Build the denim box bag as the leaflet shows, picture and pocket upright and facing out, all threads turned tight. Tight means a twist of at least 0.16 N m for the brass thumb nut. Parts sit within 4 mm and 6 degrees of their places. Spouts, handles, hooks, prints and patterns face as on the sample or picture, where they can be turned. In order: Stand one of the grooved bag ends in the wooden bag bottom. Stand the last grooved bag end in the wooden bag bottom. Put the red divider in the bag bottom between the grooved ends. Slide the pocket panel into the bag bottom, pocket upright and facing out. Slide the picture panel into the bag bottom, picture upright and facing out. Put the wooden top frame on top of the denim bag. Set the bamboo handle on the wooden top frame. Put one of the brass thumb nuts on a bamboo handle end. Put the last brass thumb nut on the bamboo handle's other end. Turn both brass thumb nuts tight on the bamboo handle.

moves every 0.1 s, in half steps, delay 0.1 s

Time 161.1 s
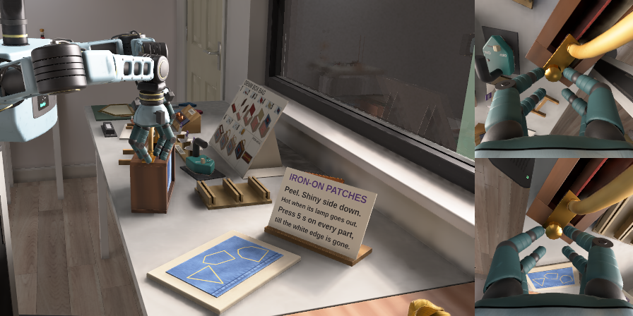C518 R450606579499600500578500562027t518479631i519522631m481521631r481479631e415542511 L444606640500600500422500438026t519521631i519479631m481479631r481521631e416556711

R499498502500494500500 L497500501500494500500
R501498506501458498500 L493498496500458500500e501494498
R506498509501426498500t500504500i500496500m500496500r500504500 L491500492500426500500t500496500i500504500m500503500r500496500e502490497
R504500508498430499500t500507498i500487496m500487496r500512496 L491498492500430500500t500492498i500513496m500511497r500488497
R502500504498466499500t500503500i500496500m500496500r500504500 L495498497500466500500t500497500i500503500m500503500r500497500
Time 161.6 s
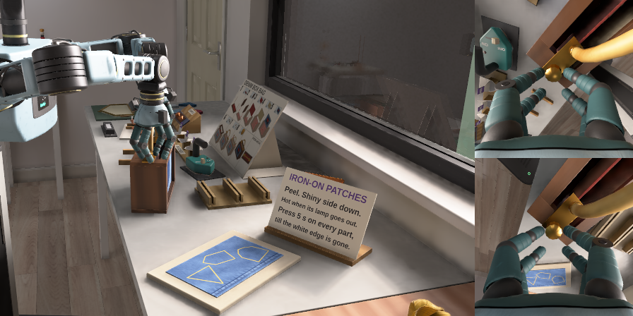C518 R451606580500600500561500579024t518480631i519520631m481520631r481480631e416543512 L444606639500600500439500421023t519519631i519480631m481480631r481520631e416555710

R495500497500528500500t500509497i500486495m500486495r500514495 L501498503500528500500t500492497i500514495m500512496r500488496
R488498490500582500500t500517493i500474488m500478489r500523489 L506498509500584500500t500485493i500525488m500520490r500480490
R482500488500622500500t500521490i500469483m500473484r500527485e488488490 L512498510500622500500t500484493i500527487m500521489r500479489
R479498489500640500500t500517493i500475487m500485492r500514492e487484491 L517498511500640500500t500486495i500524489m500513494r500487494
R476498494500648500500t500515495i500478490m500489495r500510495e487482494 L519498508500648500500t500489497i500521492m500507498r500493498
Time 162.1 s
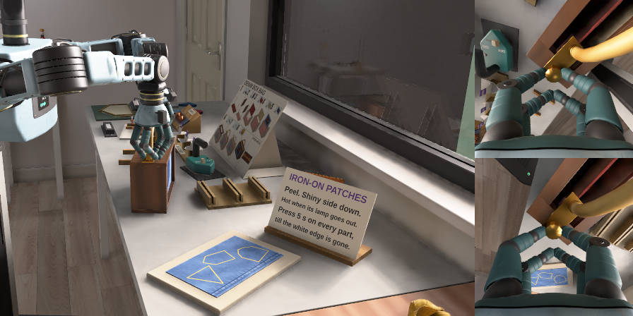C518 R450606579500600500584500554017t518483630i519516630m481505626r481495626e415542511 L445606640500600500415500447017t519516630i519483631m481494626r481505626e416556711

R473498497500650500500t500512496i500481492m500493497r500507497e489482495 L521498504500650500500t499490497i500518493m500504499r500496499
R475498502500652500500t500511497i500483494m500495498r500505498e491482499 L520498499500652500500t499491498i500514495m500502500r500498500
R474498507500652500500t500509497i500486495m500497499r500502499e493480503 L520498494500652500500t500494498i500510496m500499500r500501500
R478498512500652500500t500507498i500489496m500500501r500499500e497480508 L518498490498652499500t500495499i500508498m500496502r500504502
R481500514500644500500t500504499i500493498m500501501r500499501e500480512 L518500488498644499500t500497499i500505498m500497501r500503501
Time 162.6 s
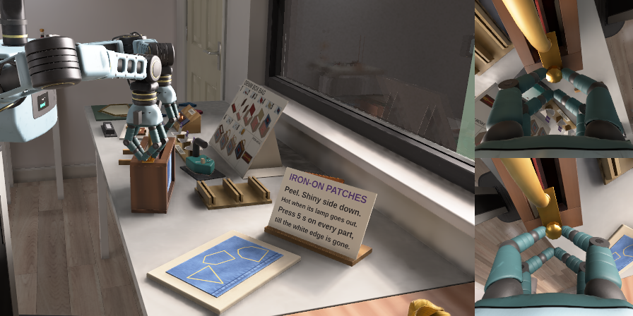C518 R445606578500600500593500464018t518483630i519517631m481506627r481494627e413539510 L449606640500600500407499536018t519517631i519483631m481493627r481507628e417557710

R488500511500604500500t500501500i500497499m500500499r500501500 L511500490498604499500t500499499i500502499m500500501r500500501
R494500506500550500500t500499500i500501500m500500499r500500499 L505500496501548498500t500501500i500499500m500501499r500499499
R502500497500474500500t500497500i500503500m500502500r500498500 L495500504501472498500t500503500i500497500m500499499r500501499
R509500489500410500500t500497500i500503500m500503500r500497500 L488498511500410500500t500503500i500496500m500497499r500503499
R513500487500370500500e502520489 L482500512500372500500m500497500r500503500e488492514
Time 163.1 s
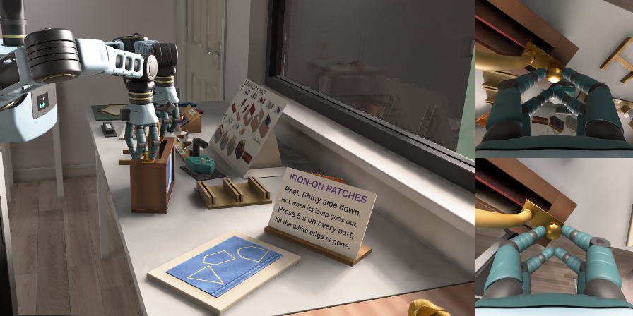C518 R443606580500600500558500418022t518481631i519519631m481508627r481492627e413536512 L451606639500600500442500581022t519519631i519481631m481492628r481508628e418558708

R517498489500354500500e504518493 L478498512500354500500i500499500m500493502r500507502e488490514
R519498493500350500500t500501500m500507502r500494502e507516497 L474500507500350500500i500499500m500492502r500508502e490490512
R521498497500350500500t501500500m500509503r500492503e511518502 L475498502500348500500m500492503r500509503e492492509
R522500503500348500500i500501500m500509503r500491503e513518506 L475498498500348500500m500494502r500507502e497494505
R520500506500348500500m500507502r500493502e515518510 L476500494500348500500m500496501e499494502
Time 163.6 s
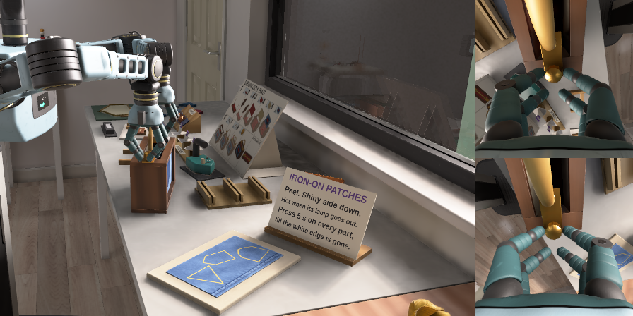C518 R448606578500600500600500510025t518479631i519521631m481516629r481485629e414541510 L447606641500600500401500490027t519522631i519478631m481482630r481518630e416556711

R517500511500352500500t500499500r500495501e516516513 L478500490500354500500m500497501e501494498
R514500512500364500500t500504500i500496500m500499501r500501501e515514514 L482500488500364500500t500496500i500504500m500502501r500497500e505494496
R508498510501406498500t500508497i500487496m500488496r500512496 L488498490498406499500t500492498i500513496m500512497r500488496
R504498505500456500500t500503500i500496500m500497500r500503500 L493498496498456499500t500496500i500504500m500503500r500497500
R495498497500526500500t500508497i500486495m500487495r500513495 L501498503500526500500t500490497i500516494m500515494r500485495
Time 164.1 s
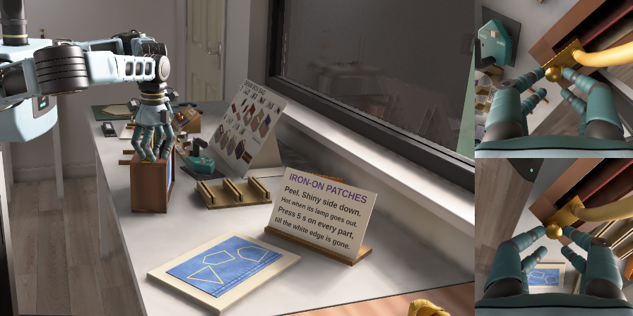C518 R451606580500600500558500581020t519482630i519518631m481518631r481483631e416543512 L444606639500600500441500419021t519518631i519481631m481482631r481517630e416555710

R488498490500582500500t500515494i500476489m500480490r500520490 L506498509500582500500t500484493i500526488m500521489r500479490
R482500488500622500500t500519492i500472486m500476488r500524488e488488490 L512498510500620500500t500486494i500524489m500519491r500481491
R479498489500640500500t500515494i500477489m500487493r500513493e487484491 L517498511500640500500t500488496i500520492m500509497r500491497
R476498494500648500500t500513495i500479491m500491496r500509496e489482495 L519498508500648500500t500492497i500515494m500503499r500497499
R475498498500650500500t500511497i500482493m500494498r500506498e489482495 L521498504500652500500t500494498i500512496m500500501r500500501
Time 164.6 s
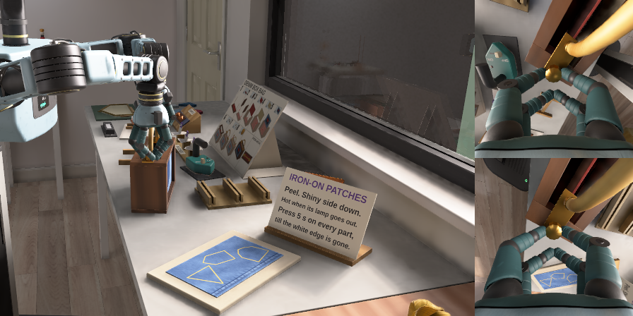C518 R449606578500600500594500535017t519483630i519516630m481506626r481495626e414541510 L446606641500600500407500464017t519516630i519483631m481494627r481506627e416556711

R475498502500652500500t500509497i500485494m500496499r500504499e491482499 L521498497500652500500t499495499i500509497m500498501r500502501
R475498505500652500500t500508498i500487496m500498500r500502500e495482504 L522498493500652500500t499497500i500507499m500496502r500504502
R478498512500652500500t500506499i500490497m500501501r500499501e497480508 L518498488500652500500t500497500i500505499m500495502r500505502
R481498514500644500500t500504499i500494498r500499500e500480512 L516500487500644500500t500498499i500503499m500497501r500503501
R486500510500604500500t500501500i500498499e501484510 L509500489498604499500t500499499i500501499m500501499r500499499
